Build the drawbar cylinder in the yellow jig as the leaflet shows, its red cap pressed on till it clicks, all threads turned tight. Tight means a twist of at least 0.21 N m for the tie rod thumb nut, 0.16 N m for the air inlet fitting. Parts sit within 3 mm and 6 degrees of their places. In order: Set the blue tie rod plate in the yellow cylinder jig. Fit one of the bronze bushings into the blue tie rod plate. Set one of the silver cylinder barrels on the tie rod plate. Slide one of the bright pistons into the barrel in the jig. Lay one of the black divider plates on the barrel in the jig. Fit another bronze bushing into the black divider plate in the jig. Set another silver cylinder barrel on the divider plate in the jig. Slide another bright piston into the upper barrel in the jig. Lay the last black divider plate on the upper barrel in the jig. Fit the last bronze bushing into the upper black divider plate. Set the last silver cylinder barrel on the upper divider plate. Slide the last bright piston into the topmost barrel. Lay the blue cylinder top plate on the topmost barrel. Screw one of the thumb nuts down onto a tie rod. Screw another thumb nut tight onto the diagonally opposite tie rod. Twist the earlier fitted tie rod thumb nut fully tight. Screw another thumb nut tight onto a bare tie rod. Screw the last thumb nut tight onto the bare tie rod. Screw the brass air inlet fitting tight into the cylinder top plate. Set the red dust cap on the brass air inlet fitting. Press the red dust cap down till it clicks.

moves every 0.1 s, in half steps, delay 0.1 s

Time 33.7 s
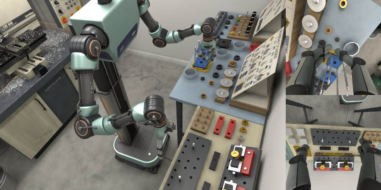C548 R495691352511599497540498592126t500425646i512574647m488574647e415664364 L572708499506600497401506511006t500512645i512489647m488488646e502679533

hold
hold
hold
hold
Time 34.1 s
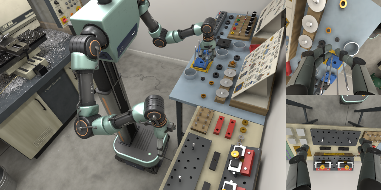C548 R495691352511599497540498592126t500425646i512574647m488574647e415664364 L572708499506600497401506511006t500512645i512489647m488488646e502679533

hold
hold
hold
hold
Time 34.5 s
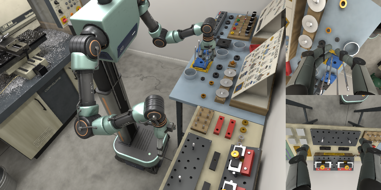C548 R495691352511599497540498592126t500425646i512574647m488574647e415664364 L572708499506600497401506511006t500512645i512489647m488488646e502679533

hold
hold
L490494506498506497500t500504500i500497500m500497500
L478488511498514492500t500512500i500488500m500489500
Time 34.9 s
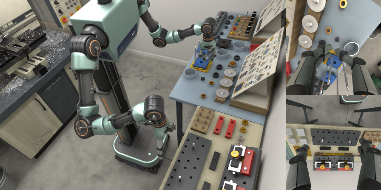C548 R495691352511599498540498592126t500425646i512574647m488574647e415664364 L572708499506600496401507512008t500513645i512488647m488488646e501679534

L457478519497526488500i500489500m500489500
L442470523497536488500
L433466529498542489500
L435466527502542492500
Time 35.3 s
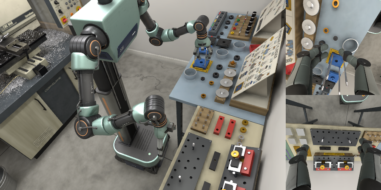C548 R495691352511599498540498592126t500425646i512574647m488574647e415664364 L561702504514599492408516536029t500524645i512478647m488477647e493680547

L450474521503532493500
L466482513502522496500
L484490508
hold
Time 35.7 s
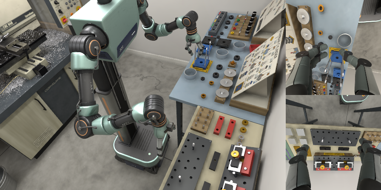C548 R495691352511599497540498592126t500425646i512574647m488574647e416665364 L553698507516598491416518551030t500524645i512477647m488477647e489677556

hold
hold
hold
B499502500
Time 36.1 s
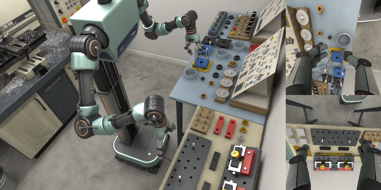C548 R495691352511599498540498592126t500425646i512574647m488574647e416665364 L553698507516598491416518551030t500524645i512477647m488477647e489677557

B498507499
B496512498
B494517497
L500500507 B492522496
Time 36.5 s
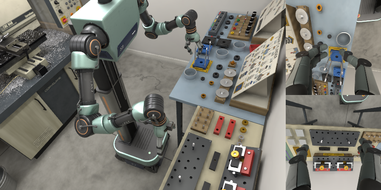C548 R494692356511599498541497591126t500425646i512574647m488574647e415664368 L554698510516598492416518551030t500524645i512477647m488477647e490677561

B490528495
B489532495
B487536494
B486539493
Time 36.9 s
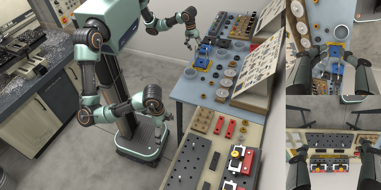C548 R493691369511599497542498591126t500425646i512574647m488574647e415665383 L555698523516598491417518553030t500524645i512477647m488477647e492677574

B485543493
B484547492
B482552491
B481555491
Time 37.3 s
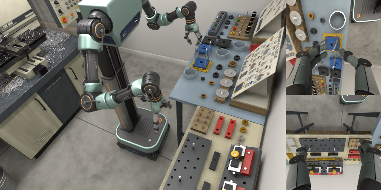C548 R492692389511599497544498590126t500425646i512574647m488574647e414664404 L558698540515598491418518555030t500524645i512477647m488477647e496677593

B479559491
B478561490
B478562489
B477566489
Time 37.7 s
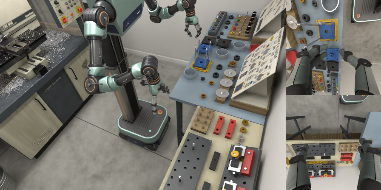C548 R492691418511599497547498588126t500425646i512574647m488574647e414664432 L562698567515598490420518557030t500524645i512477647m488477647e502677619

B477567489
B477569488
B476570488
B475571488
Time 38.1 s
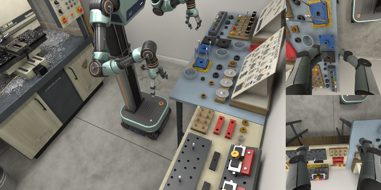C548 R493691447511599496550498586126t500425646i512574647m488574647e415665464 L568698594515598490422518560030t500524645i512477647m488477647e509677647

B475572488
B475572488
B475571488
B475572488
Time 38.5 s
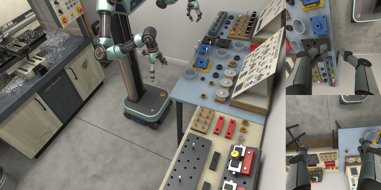C548 R494691478511599496553498585126t500425646i512574647m488574647e417665497 L575698622514598489424518563030t500524645i512477647m488477647e518677677

B476570488
B476570488
B476568489
B477567489
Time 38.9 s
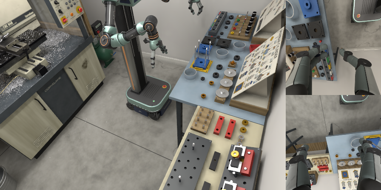C548 R497691507511599495556498583126t500425646i512574647m488574647e421665529 L582698648514598489427518565030t500524645i512477647m488477647e527677705

B478563489
B479562489
B480557491
B481554491
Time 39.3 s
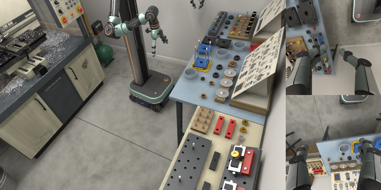C548 R500691532511599495559498581126t500425646i512574647m488574647e425665557 L590698671513598488429518568030t500524645i512477647m488477647e537677730

B482551491
B483548492
B485544493
B486539494
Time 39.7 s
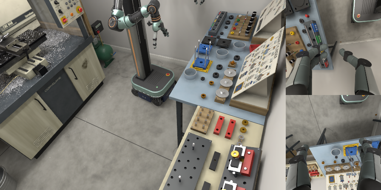C548 R503691550511599495560498580126t500425646i512574647m488574647e428665579 L595698686513598488430518569030t500524645i512477647m488477647e545677749

B487536494
B489532494
B491526495
B492521497
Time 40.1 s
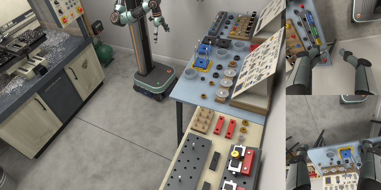C548 R505691564510599494562498579126t500425646i512574647m488574647e431665593 L600698699513598487431518570030t500524645i512477647m488477647e550677761

B494517498
B496512498
B498507498
hold
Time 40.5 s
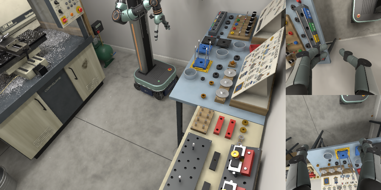C548 R506691568510599494562498578126t500425646i512574647m488574647e432665599 L602698703513598487432518571030t500524645i512477647m488477647e552677767

hold
hold
hold
hold
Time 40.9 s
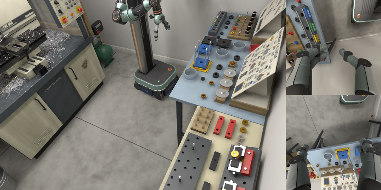C548 R506691568510599495562498578126t500425646i512574647m488574647e432665599 L601698702513598488432518571030t500524645i512477647m488477647e552677767

hold
hold
hold
hold
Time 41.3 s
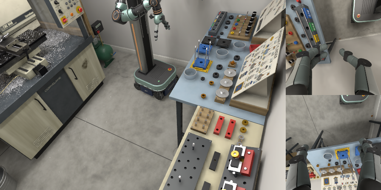C548 R506691568510599495562498578126t500425646i512574647m488574647e432665599 L602698702513598488432518571030t500524645i512477647m488477647e552677767

hold
R498502501 L498502501
R499508503e503512501 L499510503e499512498
R498516504e502522499 L499518503e502520499
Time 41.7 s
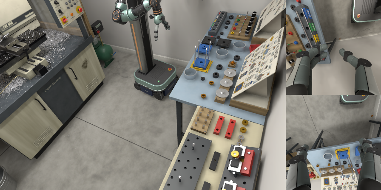C548 R506693568510599495562498578126t500425646i512574647m488574647e432665600 L602700702513598488432518571030t500524645i512477647m488477647e552678767

R499522503e502528499 L499522503e502528499
R498528501e502532499 L498526501e502532499
R498536501e502538499 L498534501e501538497
R498542501e501542502 L498542501e499542498
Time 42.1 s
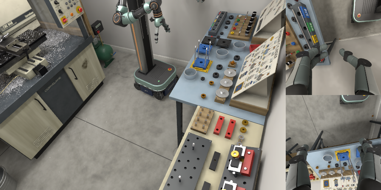C548 R506700568510599495562498578126t500425646i512574647m488574647e432672599 L602707702513598488432518571030t500524645i512477647m488477647e552685767

R498546501e502546503 L499548503e495544499
R498550501e501546506 L499550503e493544500
R499544503e502544503 L498544501e496542498
R499540503e501542502 L498540501e499542498
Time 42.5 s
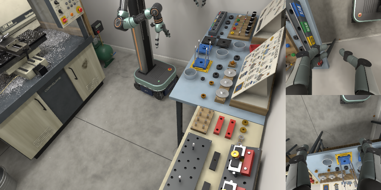C548 R506710568510599495562498578126t500425646i512574647m488574647e432682600 L602717702513598488432518571030t500524645i512477647m488477647e551694767

R499538503e502542499 L498540501e499542498
R497538502e502542499 L499540503e500542500
R498540501e502544499 L498540501e500542500
R498536501e502542499 L498536501e502542499
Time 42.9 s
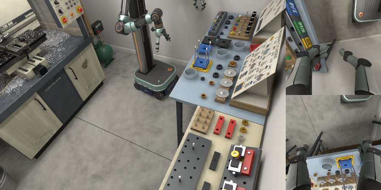C548 R506718568510599495562498578126t500425646i512574647m488574647e432690600 L602725702513598488432518571030t500524645i512477647m488477647e551703767

R499538503e502542499 L498538501e501542497
R499542503e501544502 L499544503e499544498
R498542501e503544501 L499542503e500542500
R498538501e502542499 L498538501e502542499
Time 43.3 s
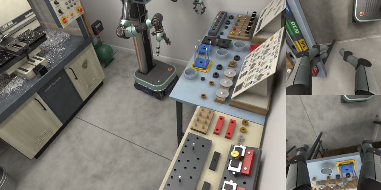C548 R506729568510599495562498578126t500425646i512574647m488574647e432699600 L602735702513598488432518571030t500524645i512477647m488477647e551712767

R498540501e502542499 L498540501e499542498
R498540501e501542502 L498540501e499542498
R498540501e503542501 L499540503e500542500
R499538503e502542499 L499538503e502542499
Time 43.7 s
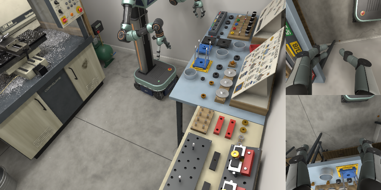C548 R506736568510599495562498578126t500425646i512574647m488574647e432708600 L601743702513598488432518571030t500524645i512477647m488477647e551721767

R499536503e502542499 L499538503e502542499
R498540501e501544502 L498542501e499544498
R498542501e501544502 L498542501e499544498
R498540501e503542501 L498538501e501542497
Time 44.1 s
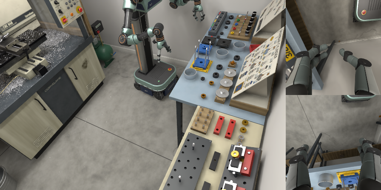C548 R506745568510599495562498578126t500425646i512574647m488574647e432717600 L601752702513598488432518571030t500524645i512477647m488477647e551730767

R499536503e502542499 L498536501e502540499
R499540503e503542501 L499540503e500542500
R498538501e500542500 L499540503e500542500
R498542501e500544500 L499544503e499544498
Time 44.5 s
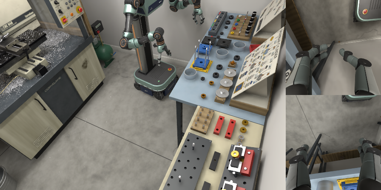C548 R505755568510599495562498578126t500425646i512574647m488574647e432726600 L601762702513598488432518571030t500524645i512477647m488477647e551739767

R498538501e502542499 L498538501e501542497
R498540501e503542501 L498538501e501542497
R498540501e503542501 L500540500e501542497
R499540503e503544501 L500542500e499544498
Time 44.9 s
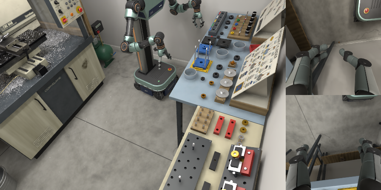C548 R505763568510599495562498578126t500425646i512574647m488574647e432735600 L601770702513598488432518571030t500524645i512477647m488477647e551748767

R499538503e502542499 L498538501e502542499
R498540501e502544499 L499540503e500542500
R498540501e503542501 L499542503e500542500
R498540501e503544501 L498542501e499542498
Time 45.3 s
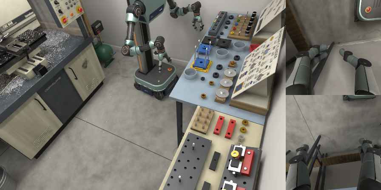C548 R505772568510599495562498578126t500425646i512574647m488574647e432744600 L601779702513598488432518571030t500524645i512477647m488477647e551757767

R498540501e503542501 L498540501e499542498
R498540501e503542501 L498538501e502542499
R498538501e502542499 L501538502e502542499
R498538501e502542499 L501538502e502542499
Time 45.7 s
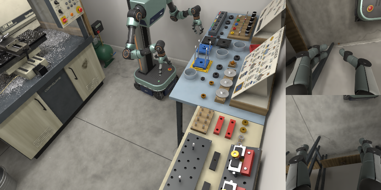C548 R505781568510599495562498578126t500425646i512574647m488574647e432753600 L601788702513598488432518571030t500524645i512477647m488477647e551766767

R500534500e503540498 L498536501e503542498
R501528502e504540495 L498530501e506540499
R499520503e502530496 L500522500e506530499
R498516501e502520499 L501514502e503520498
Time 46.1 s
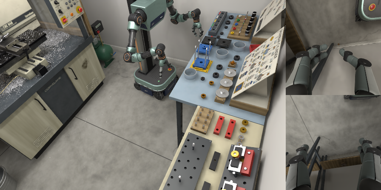C548 R506788568510599495562498578126t500425646i512574647m488574647e432761599 L601795702513598488432518571030t500524645i512477647m488477647e552774767

R498508501e500510500 L499508503e500510500
R498504501
R498500501
hold
hold
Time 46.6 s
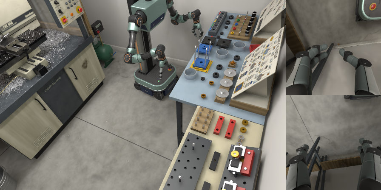C548 R506789568510599495562498578126t500425646i512574647m488574647e432762599 L602796702513598488432518571030t500524645i512477647m488477647e553775767

hold
R498504501 L498504501
R498510501e501512502 L498510501e499512498
R498518501e503522501 L498518501e501522497
R501524502e502528499 L500524500e502528499
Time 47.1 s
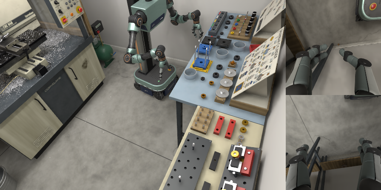C548 R505791568510599495562498578126t500425646i512574647m488574647e432764599 L601798702513598488432518571030t500524645i512477647m488477647e552777767

R500530500e502534499 L500530500e502532499
R498536501e502540499 L498536501e502540499
R498542501e500544500 L499542503e500544500
R498548501e502548503 L501548502e497546499
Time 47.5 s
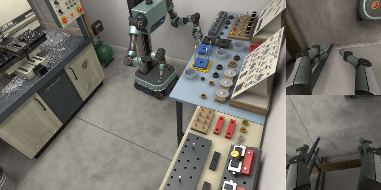C548 R505799568510599495562498578126t500425646i512574647m488574647e432772599 L601806702513598488432518571030t500524645i512477647m488477647e552785767

R498554501e501550506 L500554500e492546498
R499550503e501548506 L498550501e492546498
R499542503e501544502 L498542501e497542499
R500536500e502540499 L498538501e500540500
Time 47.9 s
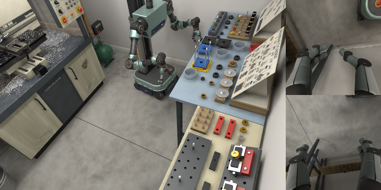C548 R505810568510599495562498578126t500425646i512574647m488574647e432782600 L601817702513598488432518571030t500524645i512477647m488477647e551795767

R500538500e502542499 L498540501e500542500
R498540501e503542501 L500540500e500542500
R499538503e502542499 L500538500e502542499
R498538501e502542499 L500540500e502542499
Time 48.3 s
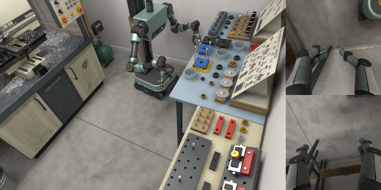C548 R505819568510599495562498578126t500425646i512574647m488574647e432791600 L601826702513598488432518571030t500524645i512477647m488477647e551804767

R500542500e501544502 L499542503e500544500
R500540500e501544502 L499540503e500542500
R499540503e502542499 L498540501e502542499
R498540501e500542500 L500540500e499542498
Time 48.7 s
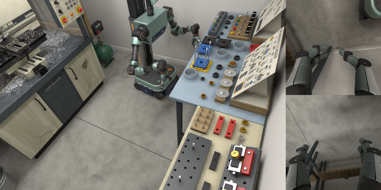C548 R505829568510599495562498578126t500425646i512574647m488574647e432800600 L601836702513598488432518571030t500524645i512477647m488477647e551813767

R498542501e501542502 L500542500e499542498
R500538500e503542501 L498540501e499542498
R498538501e502544499 L498540501e500542500
R498542501e501544502 L498542501e500544500
